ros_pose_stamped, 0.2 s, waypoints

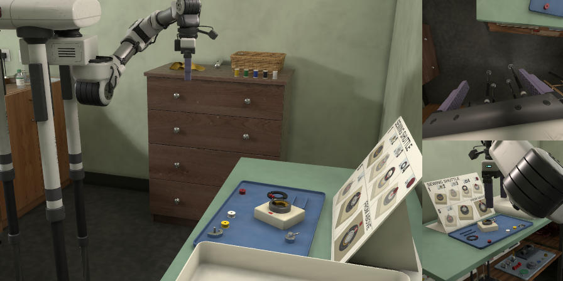R 555 4 310, 0 0 -100, 0 -100 0, 110. Base. Camera 574 -1544 558, 4 95 -30, 100 -3 2
pose: {position: {x: 0.5551, y: 0.0042, z: 0.3097}, orientation: {x: 1.000, y: 0.000, z: 0.001, w: 0.001}}
gripper: {position: 0.1100}
base: {forward: 0.0000, left: 0.0000, turn_left: 0.000}

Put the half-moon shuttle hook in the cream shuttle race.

pose: {position: {x: 0.5556, y: 0.0030, z: 0.3094}, orientation: {x: 1.000, y: 0.001, z: 0.000, w: 0.001}}
base: {forward: 0.0097, left: -0.0182, turn_left: 0.000}
